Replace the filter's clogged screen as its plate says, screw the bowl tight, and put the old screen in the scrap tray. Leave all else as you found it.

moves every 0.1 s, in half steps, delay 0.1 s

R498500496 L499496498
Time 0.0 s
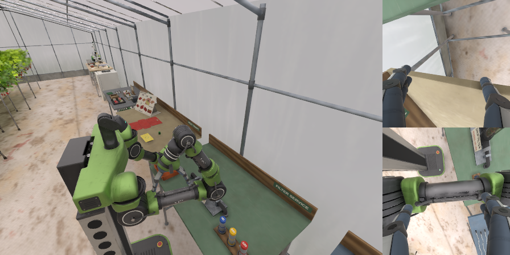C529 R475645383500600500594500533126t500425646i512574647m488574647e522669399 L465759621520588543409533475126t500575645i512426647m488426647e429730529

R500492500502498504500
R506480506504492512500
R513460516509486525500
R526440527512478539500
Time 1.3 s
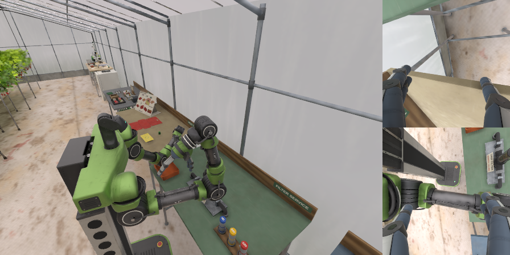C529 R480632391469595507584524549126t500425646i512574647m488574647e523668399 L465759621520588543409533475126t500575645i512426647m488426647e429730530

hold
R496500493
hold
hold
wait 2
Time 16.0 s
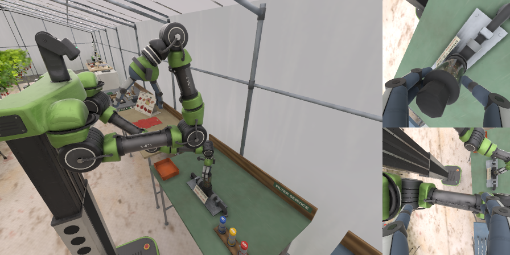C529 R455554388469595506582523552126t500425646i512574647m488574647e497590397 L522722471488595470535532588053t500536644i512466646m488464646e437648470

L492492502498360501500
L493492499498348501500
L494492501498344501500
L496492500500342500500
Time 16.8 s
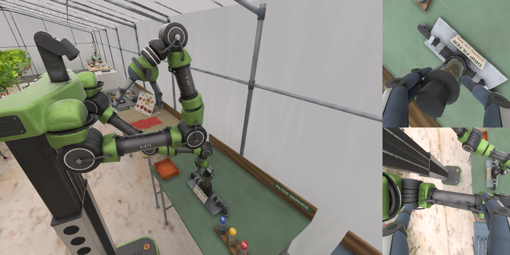C529 R455554387469595506582523552126t500425646i512574647m488574647e497590397 L522721469531595491410533528053t500536644i512466646m488464646e434651469

L497492504499342498500
L498492505500342500500
L498494505500342500500
L497494506499342498500
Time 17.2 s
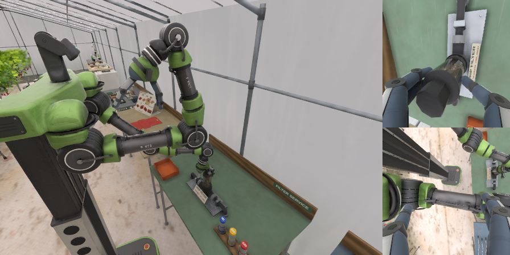C529 R456554387469595506582523552126t500425646i512574647m488574647e497590398 L523721469527595519421533448053t500536644i512466646m488464646e435651468

L497494506499342498500
L495494507499342498500
L495494507500342500500
L493494508502342499500
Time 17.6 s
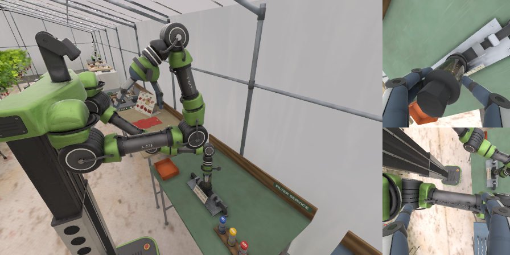C529 R456554387469595506582523552126t500425646i512574647m488574647e497590398 L524721469502595532491532406053t500537644i512467646m488465646e437648468

L493494508502342499500
L490494507502342499500
L492494506502356499500
L491494505502376499500t500459485i500529491m500530491
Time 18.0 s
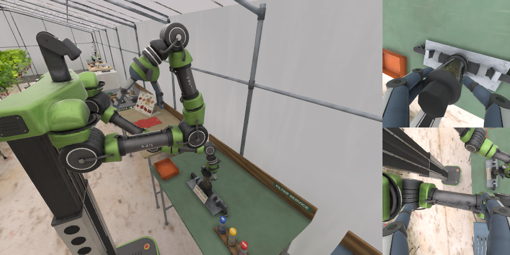C529 R456554388469595506582523552126t500425646i512574647m488574647e497590398 L524721470476595522568533434053t500538644i512468646m488466646e438647469

L492494502502412499500
L492496502502448499500
hold
L493496499501494502500
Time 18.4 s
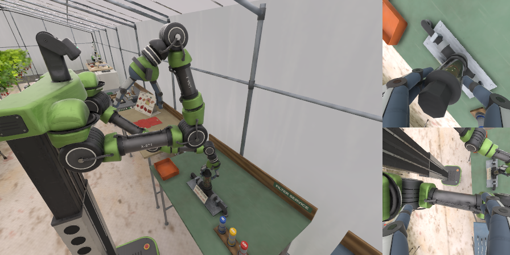C529 R455554388469595506582523552126t500425646i512574647m488574647e497590398 L523721470469595508591532474053t500538644i512468646m488466646e438647469

hold
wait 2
L496496500500500500500
hold
hold
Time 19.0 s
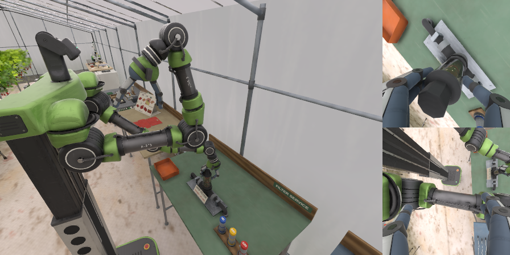C529 R455554388469595506582523552126t500425646i512574647m488574647e497590397 L523721470469595508591532475053t500538644i512468646m488466646e438646469

hold
L495496498501502502500t500465489i500525493m500526493
L492494497501504502500t500484497i500511498m500511498
Lt500501500i500499500m500499500
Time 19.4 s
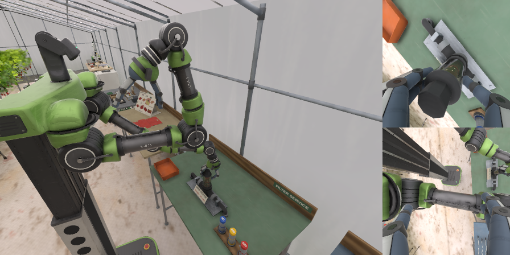C529 R455554388469595506582523552126t500425646i512574647m488574647e497590397 L523721470469595508591532475053t500538644i512468646m488466646e439646469

L492496497500508500500t500502500i500498500m500498500
L494496497500528500500t500502500i500497500m500497500
L493496495500556500500t500502500i500496500m500496500
L493498495501594502500t500505501i500491500m500493500
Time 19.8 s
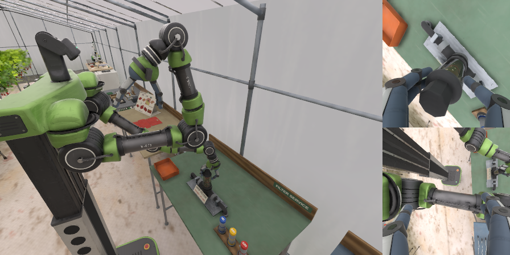C529 R455554388469595506582523552126t500425646i512574647m488574647e497590397 L523721470470595511589532467060t500542644i512466647m488464647e438647469

L491498496501624502500t500505501
L491500496500644500500t500505501
L492498497498652501500t500500501
L492498497498656501500t500498500
